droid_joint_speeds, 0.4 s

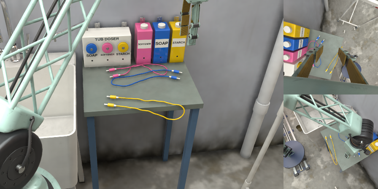R joints -20 45 79 -1 55 42, 892 303 280, 3 0 -100, -38 -92 -1, 71. Torso joints 204. Base. Camera -36 -528 926, 51 60 -62, 78 -62 4

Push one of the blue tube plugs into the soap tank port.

[-0.11, 0.31, -0.19, -0.10, -0.18, 0.80, 0.83, 0.000, 0.000, 0.000, 0.000]
